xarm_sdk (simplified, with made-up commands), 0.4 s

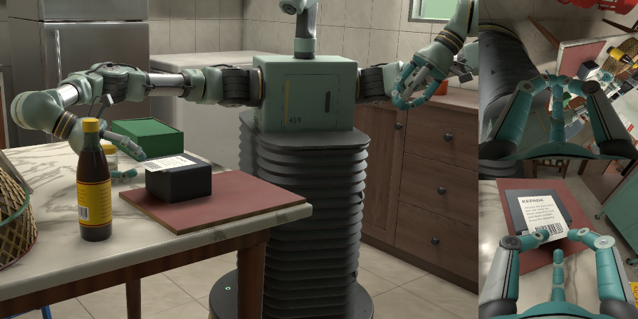R 434 -494 103, 10 88 -47, 95 -22 -21, 34, tips 0 -25 147, 22 12 146, -22 13 147. L 465 96 230, 0 -60 -80, 87 -40 30, 0, tips 0 7 146, 7 -4 147, -7 -5 147. Base. Camera 1652 -496 453, -94 18 -27, 18 98 2
right.set_servo_cartesian([434.5, -494.3, 103.1, -156.1, -59.3, 56.2])
right.set_gripper_position(201)
right.move_thumb(0.0, -24.6, 147.0)
right.move_index(21.5, 12.3, 146.3)
right.move_middle(-21.6, 12.6, 146.6)
left.set_servo_cartesian([465.0, 96.4, 230.4, 159.4, 31.3, 54.4])
left.set_gripper_position(0)
left.move_thumb(0.0, 6.6, 146.3)
left.move_index(6.8, -4.4, 146.8)
left.move_middle(-6.6, -4.5, 146.6)
base.move(0.0, 0.0, 0.0)

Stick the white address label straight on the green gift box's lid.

right.set_servo_cartesian([426.2, -471.4, 95.3, -156.1, -59.3, 56.2])
right.set_gripper_position(200)
right.move_index(21.9, 12.4, 146.4)
right.move_middle(-21.1, 12.9, 146.6)
left.set_servo_cartesian([465.0, 96.4, 230.4, 159.4, 31.4, 54.4])
left.move_thumb(0.0, 3.2, 144.5)
left.move_index(2.2, -2.0, 144.4)
left.move_middle(-1.7, -2.3, 143.8)
base.move(0.1, 0.0, 0.0)
